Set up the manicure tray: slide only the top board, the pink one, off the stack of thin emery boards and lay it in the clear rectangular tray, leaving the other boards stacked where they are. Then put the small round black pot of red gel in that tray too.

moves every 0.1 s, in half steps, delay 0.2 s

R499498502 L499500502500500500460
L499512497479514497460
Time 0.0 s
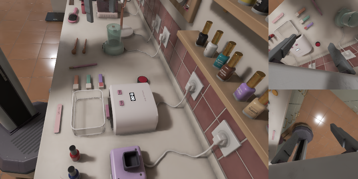C547 R399577236500600500444500417104e347491267 L479568399500600500557500582104e460482456

L499532490447538493460
L496544486424554484460
L494544485418560474460
L489542478421560465460
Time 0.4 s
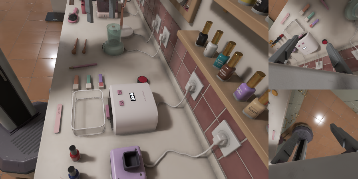C547 R399577236500600501444500417104e347491267 L479574397502595470574519565081e460498478

L484540471431558456460
L478544467446556449460
L472546464464554441460
L468548463483554437460
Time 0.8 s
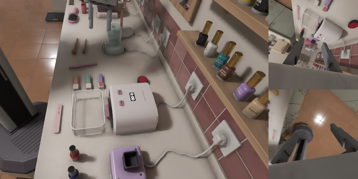C547 R399576237500600500444500417104e348491267 L477583392504569427597514518045e450538500

L463550463498554435464
L459554459506554432500
R497500501 L457554455511554432500e571400432
L453554448516556435500e588406401
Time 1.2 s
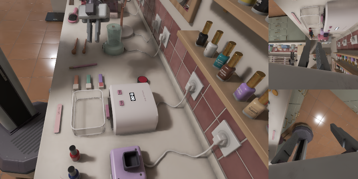C547 R399576237500600500444500417104e348491267 L470593383504563422593469480009e452536498

L452552443518560436500e595420368
L450552437522562437500e596426334
L449554436526564439500e586432303
L448552434526566441500e566448289
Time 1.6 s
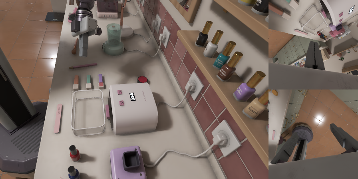C547 R399577237500600500444500417104e347491267 L462605372504571429555439442000e470518474

L452552434528568447500e541466293
L458548437529568452500e517486312
L471532458523550467500e505496374
L487512486511522485500
